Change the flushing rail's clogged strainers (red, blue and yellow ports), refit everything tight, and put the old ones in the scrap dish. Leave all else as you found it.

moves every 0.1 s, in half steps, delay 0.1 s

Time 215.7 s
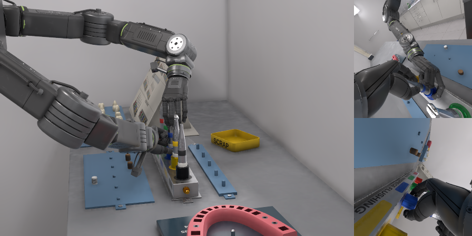C514 R494614612580541544452500588031t512517605i520561605m505561605r491534555l482533550e447564509 L493595612500600500528500596008t513471604i518449605m503451605r490455602l477453592e439538672

R498498500500496500500t500504500i500499500m500495500 L498498498500520500500t500497500i500502500m500501500e509490473
R496498501500504500500t500504500m500495500 L498498500500482500500t500501500i500499500m500499500r500499500l500499500
R496498501500514500500t500505499i500496499m500498499 L498500500502444500500t499501500i500498500m500498500r500498500l500498500
R496498501500520500500t501513497i499491498m500495498r500500498l500501498 L498500500500414500500t499501500i500498500m500497500r500497500l500497500e470480574
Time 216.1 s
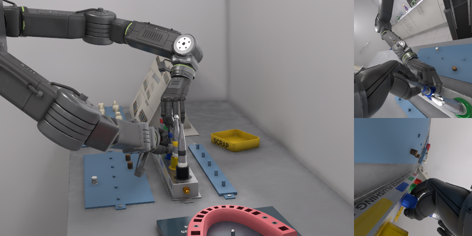C514 R494614612579541546450500586027t512520605i520560606m505557606r491534555l482533550e447565509 L493595612500600500537500593011t514473604i518448605m503451605r490454602l477453592e441537667

R498498502500528500500t502520494i499488497m499491496l501500498 L498500502500390500500t499502500i500498500m500497500r500497500l500497500
R496498501500530500500t502520494i499488497m499490496r500500497 L496498501500378500500t500507500i500493500m500492500r500491500l500493500e469436570
R496498501500530500500t502521493i499488497m499489496l501501498e511492520 L494496499498382498500t500508500i500493500m500492500r500489500l500490500
R496498499500526500500r500500498l501500498 L494496497498390498500t500506500i500494500m500493500l500492500
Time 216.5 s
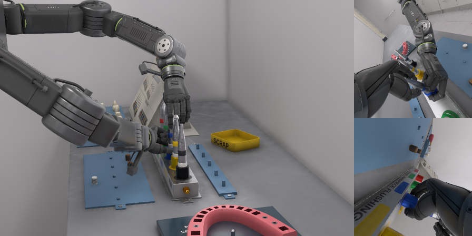C514 R494614612585541534463500593023t512521604i520558605m505556605r491534553l482533548e449563510 L493596612500600502479498598021t513477604i518443605m503445605r490448602l477447592e437531679

R496498499500524500500r500500498 L494496497496402497500i500498500r500494500l500492500
R496498499500522500500r500500498l500500498 L494496497496414499500r500497500e509392449
R494498499500520500500 L494496499496422501500e506442467
R494498499500518498500i498488497r500500498l500500498 L494498499498426502500
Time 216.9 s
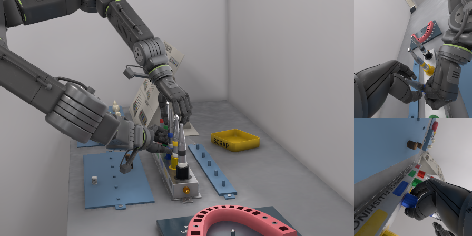C514 R494614612588541522476500597023t512522604i520558605m505556605r492534551l482533545e450563513 L493595612500600501431499573029t513482604i518440605m503440605r490440602l477438592e436512677

R494498501500520498500 L496498499498416500500
R494498501500524500500 L500498500500396498500
R494498501500530500500i499487497r500501498l500501499 L500496498501378496500
R494498501498532500500 L502494498501366496500e531528443
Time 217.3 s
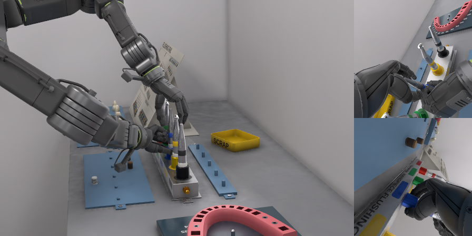C514 R494614612590541512488500599023t512522604i520558605m504556605r492533549l482533544e450565515 L493596612498600501405498531030t513482604i518440605m503440605r490440602l477438592e437513676

R494498501498534500500e501518537 L500496498501360496500e538518415
R496498501500534500500 L498498498500358498500e538506393
R496498501500534500500 L494498497502358498500t500495500i500505500m500505500r500505500l500504500e534488370
R495498503500534500500 L494498497502360500500e524472356
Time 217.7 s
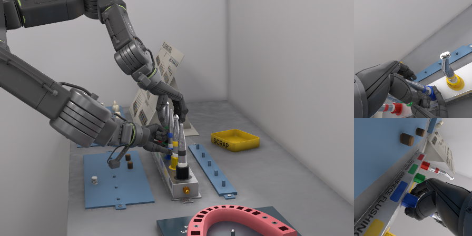C514 R494614612591541494506500600023t512522604i520558606m504556605r492534548l482534543e450567520 L493595612499600499410499456029t513482604i518440605m503440605r490440602l477438592e442516665

R496498501500532500500 L496496497502364500500i500505500r500505500l500504500e515472350
R495498503500530498500 L496496497502374500500t500496500i500505500m500505500r500505500l500505500e504476356
R496498501500526498500 L496494497502392500500t500497500i500505500m500505500r500505500l500505500e495484373
R496498501498520498500 L496494497502418500500t499497500i500505500m500505500r500505500l500506500e492494397
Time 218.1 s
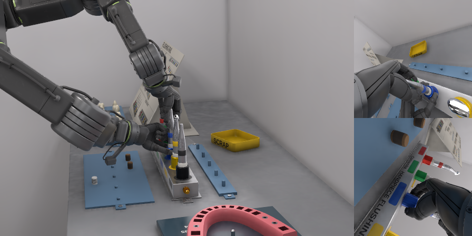C514 R494614612589541479524500597023t512522604i520558606m504556605r492534548l482534543e449571527 L493596612499600500463499407017t513476604i518446605m503446605r490446602l477443592e444512643

Rt501511497i499492498m500494498r500501500 L498494498500452498500t500501500i500505500m500505500r500506500l500506500
R496500501498504500500t500501500i500499500m500499500r500500499 L498496498500490498500t500502500i500505500m500505500r500506500l500506500
R494500501500494500500t500499500i500501500m500501500r500499500 L496498499500528500500i500500499m500505500r500506500l500506500e501496516
R494500499500486500500t500499500i500501500m500501500r500499500 L496500499500562500500t500499500i500502499m501500500r500505500l500506500e504496556
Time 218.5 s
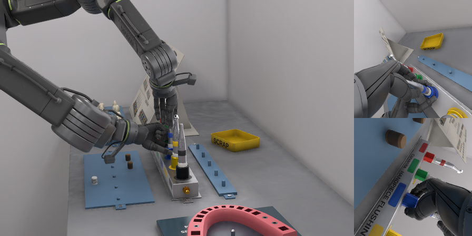C514 R494614612587541473530500595025t512521604i520559606m504557606r492535547l482534543e448572530 L493595612500600500488500401013t513477604i518450606m503452606r489453602l476451592e443510631

R496498497500478500500t500498500i500502500m500502500 L496500499500590500500t501491498i499506498m501501499e505502592
R496498497500472500500t500498500i500502500m500502500 L498500500498614500500t502483495i499510497m501503498e501502616
R498498498500468500500t500493500i500507499m500507499r500500503l500500501 L498498500498628500500t502479493i499513496m500505498e494500619
R498498498500466500500r500499503l500499504 L496498497498636500500t501481493i499513495e486512634
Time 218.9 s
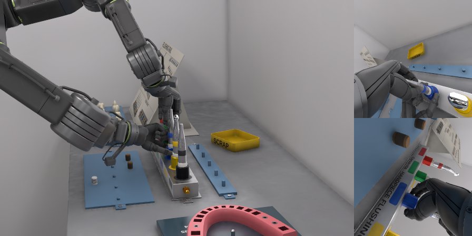C514 R493614612590541483518500598030t512519604i520563606m504560606r492534548l482534543e449571526 L493596612499600500442500419009t514474604i518450606m504453605r489457603l476456592e444509642

R498498498500466500500i500503499m501505499r500500505 L496498497500640500500i499514495m500505498r500501500e477534646
R499500496500466500500r500500504 L498498498500640500500i499515494m500506497l500501500
R499498496500466500500i500498500 L498498500498640500500t500482493i499516494r500502500
R499498496500466500500r500500502l500500501 L496498499498640500500
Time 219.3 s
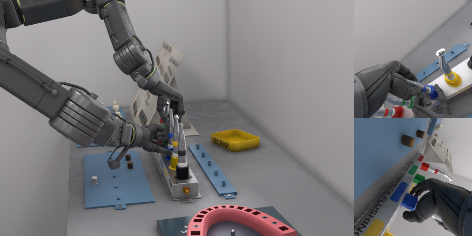C514 R494614612591541501499500600041t512513604i520567605m505566605r492533553l482533547e450567520 L493595612499600501401499483008t514473604i518450606m503454605r489458603l476456592e441512664

R499498496502468500500r500500502l500500501 L496498499498632500500e469508572
R499498496502472500500l500500501 L496498501498618500500e480508545
R498498498500474500500l501500502 L496500501498602500500
R498498498500478500500 L498498500498592498500t499482494i500518494e494534523
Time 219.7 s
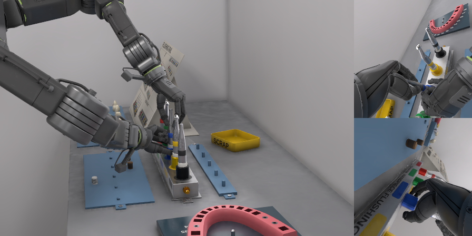C514 R494614612590541517482500598040t512513604i520566605m505566605r492533555l482533548e450564515 L493595612499600501415498553008t514472604i516449606m502454605r489459603l476457592e436513677

R498498498500478500500 L498498498498590498500e492590535
R498498498500476500500l500500501 L498498500498594500500
R498498498500474500500 L497498504498604502500
R500498498500472500500 L497500504498620502500t498480492i501516493m501505498
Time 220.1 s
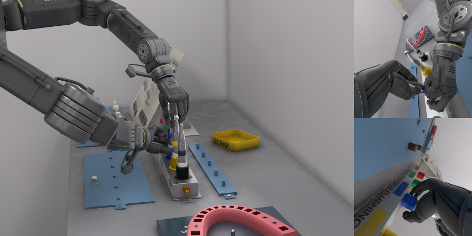C514 R494614612587541528469500595040t512513604i520565605m505566605r492533555l482533550e449563512 L493595612500600502452499588008t514473604i516450607m502454605r489459603l476457592e435523682

R498500498500470500500t501505500i500495500m500495500 L498500502496626499500
R500500498500470500500 L496500499496624499500t495482493i500518493e538550413
R498500498500474500500 L496498499496608499500
R498498498500480500500t500504500i500496500m500496500 L494498499498584500500t491484493m501503499e534502415
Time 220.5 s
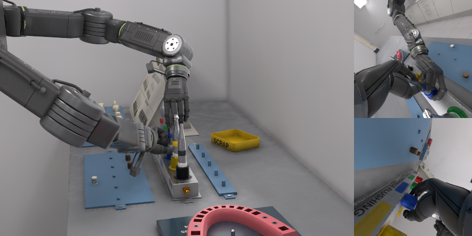C514 R494614612581541542454500589032t513517604i520561605m505562605r492533555l482533550e448564510 L493595612500600500517500599006t518471604i518449607m502456604r489459603l476457592e438537675

R498498498500488500500t500504500i500496500m500496500 L494498499500556500500i499520491m501501499
Ri500496500m500496500
Rt500504500i499501500m500495500 L494496499502514498500t488484493i501518493m501499500
Rt500503499i499497499m500499499 Li503520492
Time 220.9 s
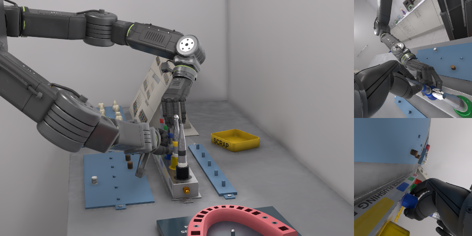C514 R494615612578541548448500585027t513520605i521560606m505559605r492533555l482533550e446565509 L494596612500600499546501589005t519470604i513448606m503458604r489459603l476457592e442537665

Rt501511497i499493498m500495498r500501498l500500498
Rt502518495i499489498m499492497r500500497
Rt502523492i499487497m499489496 L492498501t493487495i498516494
Rt504534484i498480493m499483492r500500498l501500498 Lt496495498i498506498
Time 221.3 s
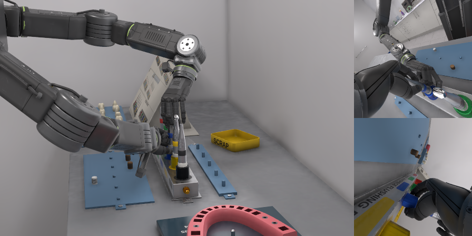C514 R494615612578541548448500585024t513522604i520559605m505557605r492534553l482533549e446565509 L494595612500600499547501588005t518471604i520449606m503457604r489459603l476457592e442537664

Rt505539478i497477491m499481490r500500498 Lt501500500i499499500
Rt506540478i497475491m499479490r500500498l501500498 Lt500501500i499498500m500499500r500498500l500498500
Ri497475491r500500498l500500498 Lt500501500i500498500m500498500r500497500l500497500
Rr500500498 Lt499502500i500498500m500497500r500496500l500496500
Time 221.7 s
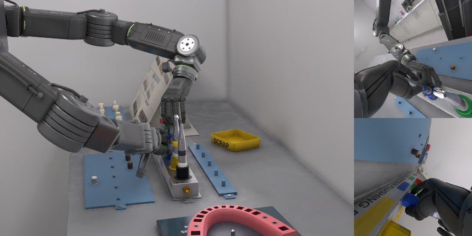C514 R494615612578541547448500585020t512524604i522558605m499554604r492534551l483533547e446566509 L494595612500600499548501588008t519473604i519447607m503457604r490459602l476456592e442537664

Rt505540477i494475490r500500498l500500498 Lt499505500i500495500m500492501r500494500l500495500
Lt496511500i499491499m500482501r500486500l500485500
Rr500501498l500501498 Lt496515500i499488499m500475500r500478500l500481500
Lt496514501i499488499m500480500l500483500
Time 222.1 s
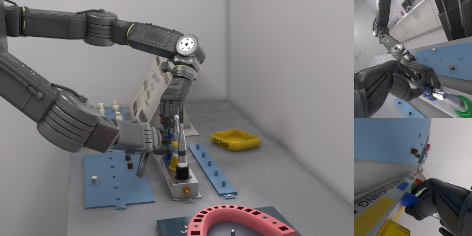C514 R494615612578541547448500585020t512524604i519558605m499553604r492534549l482533544e446566509 L493595612500600499548501588025t517480604i519441606m503445605r489448602l476445592e442537664

R492496499 Lt497508500m500489500l500487499
Rm505481490r499501499l500501499 Lm500497501r500493500l501493499
hold
Lm500501500
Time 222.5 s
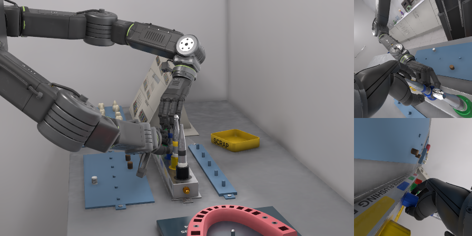C514 R494615612578541548448500585020t512524604i519558605m505554605r492536547l482535543e446565509 L493595612500600499548500588047t513490604i518431605m503430605r489432603l477430592e442537664

Rt504539478m496482490 L496496499
R490498498500504500500 L496488499
R490498498500512500500 L496480499
R491496502500524500500m500481489e520476512 L496472499500498500500e502480498
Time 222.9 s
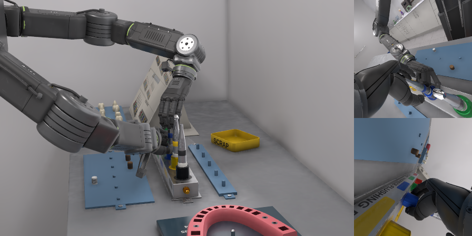C514 R494615612578541547449500586020t511524604i519558605m504554605r491536547l482535543e446566509 L493595612500600500548500588047t513490604i518430605m503431605r489430603l477429591e442537664

R491494502500534500500e527470519 L496466499500496500500e502472500
R491494502500540500500e527474529 L496454499500490500500e501460508
R491494502500544500500 L496442501500482500500e497458518
R491494502498546500500e512492523 L494424501500474500500e491452529
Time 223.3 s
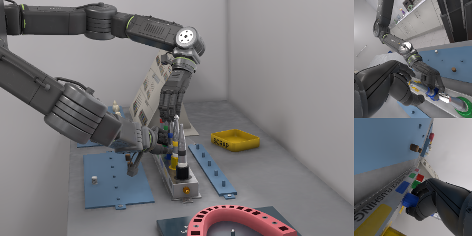C514 R494615612585541532465499594020t511524604i519558605m504554605r491536547l482535543e449562511 L493589611500600500545500589047t513490604i518430605m503431605r489430603l477429591e442533666

R491494502498546500500e510506536 L494414501500466500500e488448534
R491496502498546500500e507512540 L494416499500468500500
R489496502500546500500 L496430499500472500500
R489496502500546500500 L496454499500482500500
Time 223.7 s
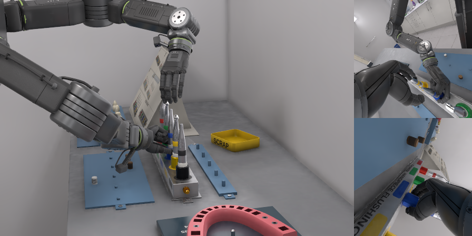C514 R495615612591540510489500599019t511524604i518557605m503554605r491536547l482535542e451563516 L493576612500600500529500596047t513490604i518430605m503431605r489430603l477429591e440524671

R489496502500546502500
R491496502500546502500
R491494502500544502500
R489494502499534504500
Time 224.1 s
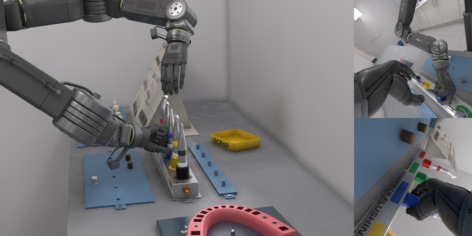C514 R495615612591540489513499599019t509524604i518556605m503553604r491536546l482535542e450568523 L493572612500600500523500597047t513490604i518430605m503431605r489430603l477429591e439521673

R490494500t509540477m501484491
hold
hold
hold
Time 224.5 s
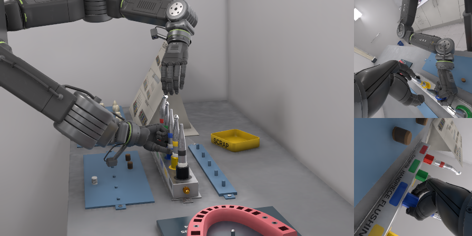C514 R495615612589540479523499597019t509524604i518556605m507553604r491536546l482535542e449570527 L493573612500600500523500597047t513490604i518430605m503431605r489430603l477429591e439521673

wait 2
L492496497
L491496496
hold
L492496497
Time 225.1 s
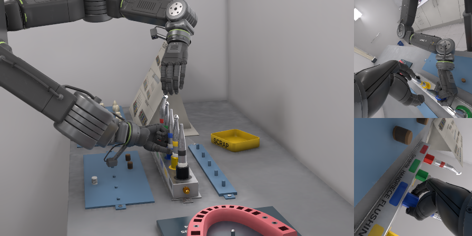C514 R495615612590539478524500597019t510524604i518556605m507553604r491536546l482535542e449570528 L493572612500600500523500597047t513490604i518430605m503431605r489430603l477429591e439520674

Rt510540477m497484492
hold
hold
R490496500501502504500t506527489i499486495m500490495r500500501
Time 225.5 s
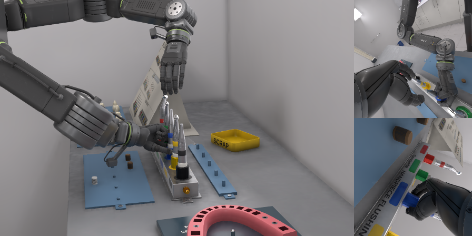C514 R495615612589539478524500597018t510524604i518556605m504553604r491536546l482535542e449570528 L493572612500600500523500597047t513490604i518430605m503431605r489430603l477429591e439520674

Rt501505499i500497499m501498499r500500501
Rt500499500i500501500m502501500r500500501
Rt500499500i500501500m501501500r500500499
Rt500499500i500501500m501501500r500500499
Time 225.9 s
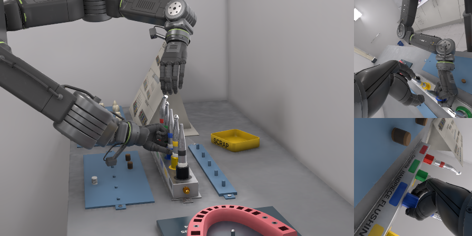C514 R494615612589540478524500597024t509521604i518559605m505556605r491536547l482535542e449570528 L493572611500600500523500597047t513490604i518430605m503431605r489430603l477429591e439520674

Rt500498499i500501499m500501499
R494498499t501492500i500506500m500506500r500499502l500500501
Rt503489500i501511500m500510500r500498505l501498504
Rt503493501i501509501m500511500r500499504l500499503
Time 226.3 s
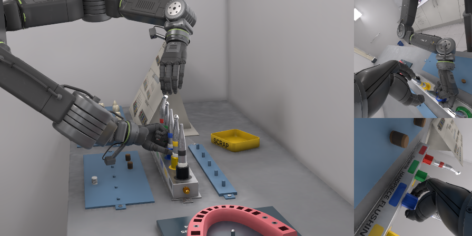C514 R494614612589541478524500597032t510517604i518563605m506560605r491536547l482535543e449570528 L493572611500600500523500597047t513490604i518430605m503431605r489430603l477429591e439520674

Rt502498500i501503500m500505500r500499506l500499505
R498498500500498500500t501501500i501497500m499500500
R498498500500490500500m500498500r500499504l501499503e507488493
R498498498500480500500i500497500r500500502l501499502
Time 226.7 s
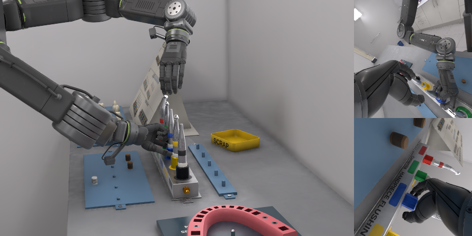C514 R494614612589541478524500597042t512513604i520568605m505567605r492534554l482533548e449570528 L493572611500600500523500597047t513490604i518430605m503431605r489430603l477429591e439521673

R498498498500468500500l501500501
R499498496500458500500l500500501
R499498496500454500500
R499498494500452500500
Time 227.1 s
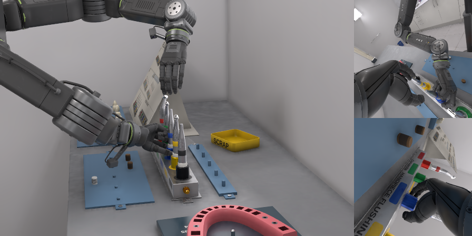C514 R494614612591541494506500600041t513513604i520566605m506566605r492534555l482533550e451567523 L493572611500600500523500597047t513490604i518430605m503431605r489430603l477429591e439521673

R499498494500450500500
R497500493500456500500e503474464
R499500496500470500500
hold
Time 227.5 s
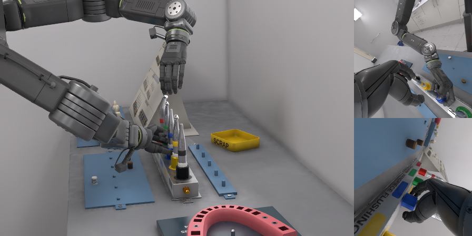C514 R494614612590541518480500598041t512513604i520566605m506566605r492534555l482533550e451563515 L493572611500600500523500597047t513490604i518430605m503431605r489430603l477429591e439521673

hold
Rt500504500i500496500m500496500
Rt500505500i500495500m500495500
Ri500495500
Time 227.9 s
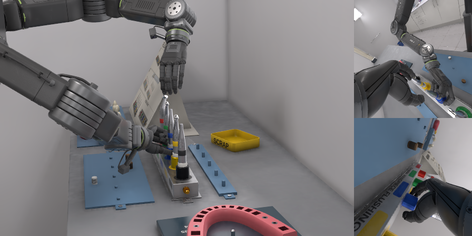C514 R494615612589541521476500597037t513514604i520564605m506564605r492534555l482533550e451561514 L493572611500600500523500597047t513490604i518430605m503431605r489430603l477429591e439521673

Rt500504500i500495500m500495500
Rt500503500i500495500m500496500
Rt500503500i501500500m500496500
Rt500504500i500501500m500495500
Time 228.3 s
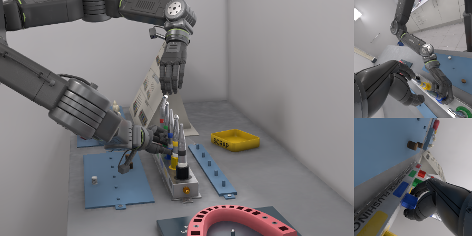C514 R494614612589541521477500597028t513519604i520560606m506559605r492534555l482533550e451561514 L493572611500600500523500597047t513490604i518430605m503431605r489430603l477429591e439521673

Rt500499500i500498500m499500500
Rt501513497i499491498m499494498r500500499l500500499
Rt503527490i498484495m499487494r500500497l501500498
Rt505538482i497478492m499481491
Rt505539479i497477491m499481490l501501498
R494496499500502500500t506539479i498477491r500500498l501500498
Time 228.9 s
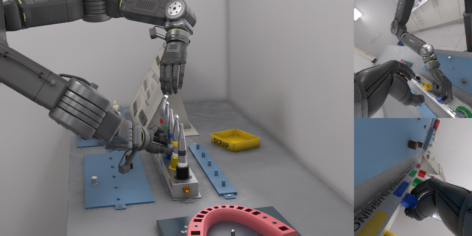C514 R494615612589541521477500597022t512522604i520558605m505556604r492534553l482533548e451561514 L493572612500600500523500597047t513490604i518430605m503431605r489430603l477429591e439521673

R494496499500510500500t507540478i498475491m501481491r500500498
R494496501502520500500l500500498
R494498501500532500500i495475490r500500498l500500498
R494498501500542500500
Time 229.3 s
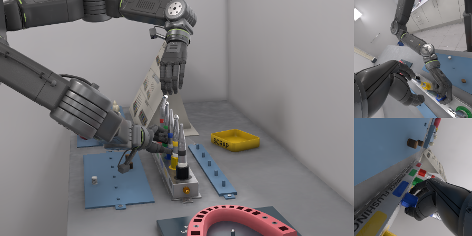C514 R494614612590541518481500598021t513523604i524557605m504554604r492534551l483533546e451562515 L493572612500600500523500597047t513490604i518430605m503431605r489430603l477429591e439520674

R492500501498548500500t505541477r500501498l500501498
R492502501498550502500
R490502500498552502500t505542476i489476490m499485492r500501499e495530560
R490502500498546502500
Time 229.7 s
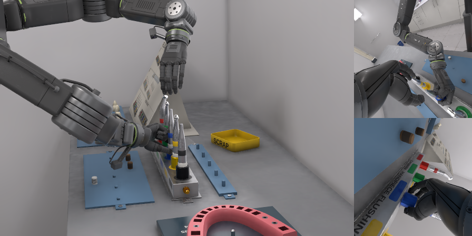C514 R495614612592540497504498600020t513522604i527556605m505552604r492535548l482534544e451566521 L493572612500600500523500597047t513490604i518430605m503431605r489430603l477429591e439520674

R490502498496532501500
hold
Rt507542476i489476490l500501500
hold
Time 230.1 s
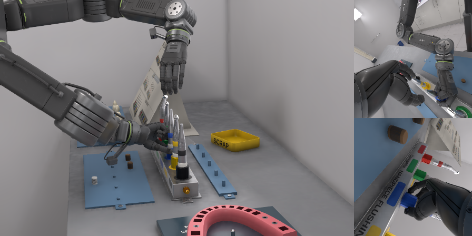C514 R495614612589540479523498597019t512522604i528555604m503551604r492536547l482534543e450569528 L493572612500600500523500597047t513490604i518430605m503431605r489430603l477429591e439520674

hold
Rt508538481i497479492m501487493 L498498477500496500500t500499500i500502500m500501500r500502500l500501500
R484500499502500502500t503517495i500492498m501495498 L502498454500492500500t500495500
R462496499501492504500t500499500i502501500m500501500 L510498425500488500500t500490500i500505500m500502500
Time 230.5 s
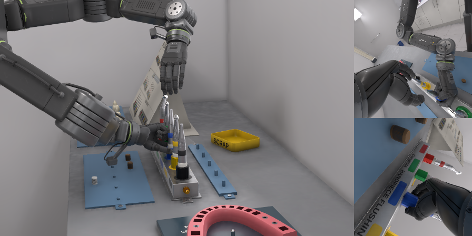C514 R495614612589539478524500597018t512523604i518555605m503552604r492537546l482535543e450569528 L493572611500600500523500597047t513490604i518431605m503431605r489430603l477429591e439520673

R436494496501484504500t499498500i501502500 L513500409500488498500t499500500i500501500m500501500
R412490480501474504500t500498500i501501499m499500499 L510510410e525510429
R406490456502472502500t500499500i501498499m500496498e491488427 L505524426500500498500t500505500e523516431
R440492416500478500500t500496500i501503500m500497498e486474400 L503540452500510500500
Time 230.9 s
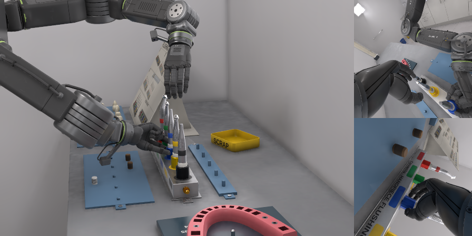C514 R488614612590541484517500599027t511521604i521559605m503561607r492536547l482535543e449569525 L495573598500600500517500599041t513487604i518433605m503432605r489432603l477430591e442521665

R485498394500490500500t501491500i500509501m501508500r500500501l500499501e483466393 L503556472500520500500
R531502406500506500500t501489500i499512500m501512500r500498505l500498505 L504564491498526500500
R561506436500520500500t501498500i499502500m502504500r500499504l500499504 L500568500498530500500
R569506468500528500500t501499500i499500500m502502500 L497566504498530500500
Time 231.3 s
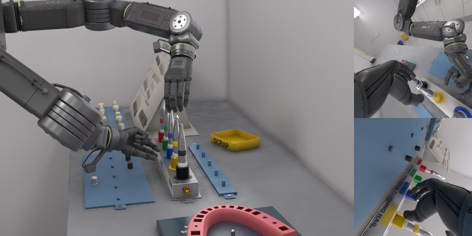C514 R482613598591541492509500600039t512513604i521566606m503563605r492535549l482534545e447565509 L496581592500600500525500597044t513489604i518433605m503432605r489432603l477430591e445526656

R565504488500532500500i500497500r500500502l500500501 L495564503500530498500t500497500i500503500m500502500r500503500l500504500
R554502494500528500500i500499500l500500501 L496556501500526498500t500495500i500505500m500505500r500505500l500506500
R542502495500524500500 L496546501502520498500r500505499l500506500
R525502496500516500500r500500502l501500501 L496530501500512500500t500495500i500505500m500505500r500505499l500504500
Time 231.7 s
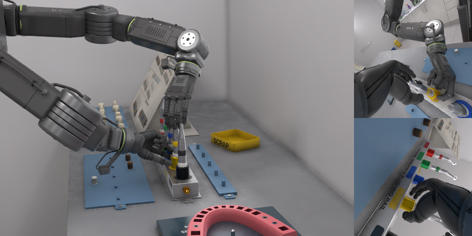C514 R493614593588541478525500597041t513513604i520566605m505565605r492534553l481533548e447566511 L496591592500600499541501591040t513487604i518435605m503434605r489434603l477433591e445534649

Rl501500501 L496514501500506500500t500496500m500504500r500503500
Lt500490499i499506499m500502500
Rr500500501l500500501 Lt500499500i500501500m500501500
Lt500493499i500504499m500502500
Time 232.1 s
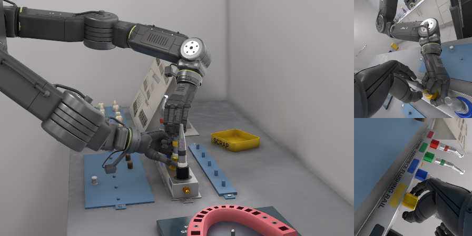C514 R497614592587541471532500595041t513512604i520565605m505565605r492534554l482533549e448567513 L496595592500600500546501589028t513481604i518441605m503439605r489439602l477437591e445537646

Lt500503500i500498500m500501500
hold
Rl500499501 Lt500504501
L497498504
Lm500499500
hold
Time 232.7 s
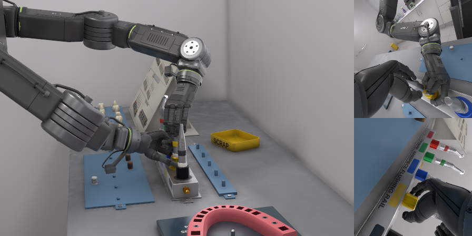C514 R497614592587541471532500595041t513512604i520565605m505565605r492534555l482533550e448567513 L496595592500600500546500589028t513481604i517440605m503441605r489439602l477437591e445537645

hold
Rt500503500i500497500m500498500
Rt500505500i500495500m500496500
Rt500505500i500495500m500496500
Rt500504500i500494500m500496500
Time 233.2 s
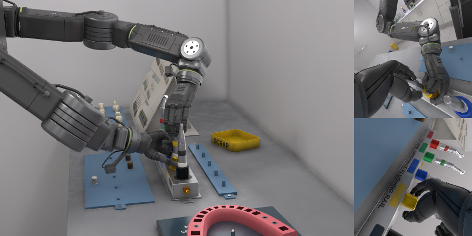C514 R497614592587541471531500595036t513514604i520563605m505563605r492534555l482532550e448567513 L496595592500600500546500589029t513481605i517440605m503440605r489439602l477437591e445537645

Rt500504500i500499500m500496500
Rt500504500m500496500
R498498500t500504500m500498500
Rt500504500m500501500
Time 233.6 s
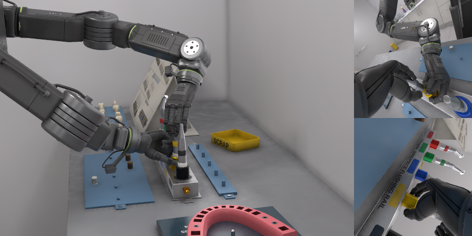C514 R497614592587541471531500595029t513519604i520561606m505559605r492534555l482532550e448567513 L496595593500600500546500589029t513481605i517440605m503440605r489439602l477437591e445537646

Rt500499500i499498500m500499500
Rt501516496i499490498m500491497r500500499l501501499
Rt503531487i498481495m499482493r500500498l501500498
Rt506541477i497476491m499478489
R496498499500498500500m499479490r500500498l501500498
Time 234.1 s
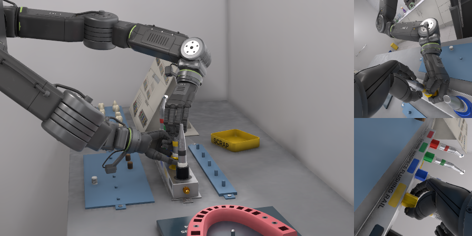C514 R497614592587541471532500595023t513523604i520559605m505557605r492535554l482533549e448567513 L496595593500600500546500589029t513481605i517440605m503440605r489439602l477437591e445537646

R496498499500492500500t506541476i497476491m498478490r500500498l501500498e505488495
R496498499500484500500r500500498 L496498501
R496498499500472500500r500500498l500500498
R494500497500462500500
